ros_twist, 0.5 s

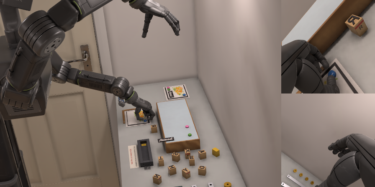R 533 -177 600, 0 0 -100, 100 0 0, 81, tips 13 -10 103, 18 89 104, 3 90 105, -11 90 102, -24 88 86. L 467 299 8, 0 0 -100, -99 12 0, 8, tips 15 -24 91, 15 -54 92, 5 -36 62, -8 -34 53, -18 -32 49. Base. Camera 424 -1541 1114, 2 89 -46, 99 -8 -11

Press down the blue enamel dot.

right_twist: {linear: {x: 0.000, y: 0.000, z: 0.000}, angular: {x: 0.00, y: 0.00, z: 0.00}}
right_gripper: {position: 0.081}
right_thumb: {thumb_x: 0.000, thumb_y: 0.000, thumb_z: 0.000}
right_index: {index_x: 0.000, index_y: 0.000, index_z: 0.000}
right_middle: {middle_x: 0.000, middle_y: 0.000, middle_z: 0.000}
right_ring: {ring_x: 0.000, ring_y: 0.000, ring_z: 0.000}
right_little: {little_x: 0.000, little_y: 0.000, little_z: 0.000}
left_twist: {linear: {x: -0.001, y: 0.000, z: 0.006}, angular: {x: 0.00, y: 0.00, z: 0.02}}
left_gripper: {position: 0.001}
left_thumb: {thumb_x: 0.000, thumb_y: -0.006, thumb_z: 0.000}
left_index: {index_x: 0.001, index_y: 0.014, index_z: 0.001}
left_middle: {middle_x: 0.000, middle_y: 0.000, middle_z: 0.000}
left_ring: {ring_x: 0.000, ring_y: 0.000, ring_z: 0.000}
left_little: {little_x: 0.000, little_y: 0.000, little_z: 0.000}
cmd_vel: {linear: {x: 0.000, y: 0.000}, angular: {z: 0.000}}
